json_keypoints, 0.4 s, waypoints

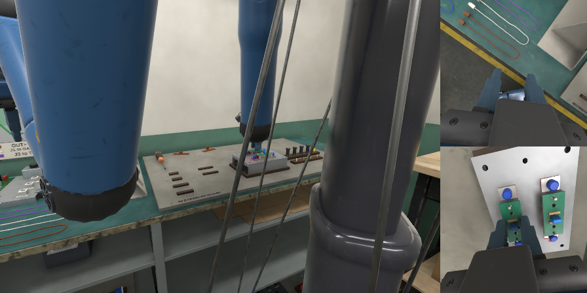R 147 -600 109, 0 0 -100, -70 72 0, 24. L 510 59 289, 40 -14 -91, -34 -94 0, 38. Base. Camera -26 342 386, 33 -90 -28, -94 -35 -1
{"right": {"points": [146.8, -599.8, 229.3, 161.8, -615.4, 109.3, 131.4, -584.1, 109.4]}, "left": {"points": [462.8, 76.3, 397.5, 500.6, 31.9, 288.7, 520.1, 86.2, 288.6]}, "base": [0.0, 0.0, 0.000]}

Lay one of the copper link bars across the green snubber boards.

{"right": {"points": [150.7, -600.0, 246.7, 165.8, -615.8, 126.7, 135.4, -584.4, 126.7]}, "left": {"points": [463.1, 76.0, 397.3, 500.9, 31.4, 288.6, 520.2, 85.8, 288.3]}, "base": [0.5, 0.2, 0.000]}
